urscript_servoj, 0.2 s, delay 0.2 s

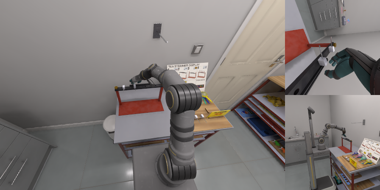R joints 3 24 6 89 -127 -46 48, 593 120 1079, 57 2 -82, -1 100 1, 23, tips 12 21 104, 17 57 105, 3 57 105. Torso joints 582. Base. Head -8 47. Camera 19 148 1554, 67 -9 -73, -14 -99 0
servoj([0.0570, 0.4212, 0.1020, 1.5487, -2.2214, -0.8001, 0.8369])
rq_move(181)
set_thumb([0.012, 0.021, 0.104])
set_index([0.017, 0.057, 0.105])
set_middle([0.003, 0.057, 0.105])
set_torso([0.582])
set_base([0.000, 0.000, 0.0000])
set_head([-0.1389, 0.8212])

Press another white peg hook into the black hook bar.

servoj([0.0707, 0.4438, 0.1045, 1.5559, -2.2006, -0.7912, 0.7966])
rq_move(180)
set_thumb([0.013, 0.022, 0.104])
